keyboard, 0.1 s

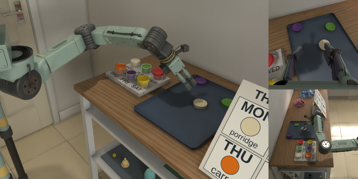R 211 524 893, 56 79 23, 38 0 -93, 68. Base. Camera 629, 0 54 84, 100 0 0

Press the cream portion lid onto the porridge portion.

> d17 f9 s9 e2 x1
